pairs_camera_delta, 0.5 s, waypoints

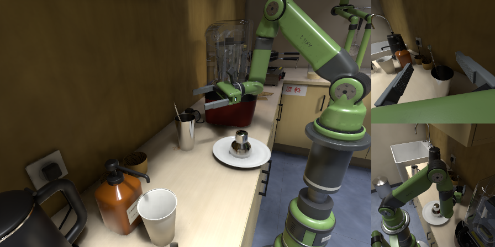R 59 -94 744, -94 25 -22, -33 -57 76, 104. Camera 462, -6 -90 -43

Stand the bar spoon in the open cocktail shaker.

done
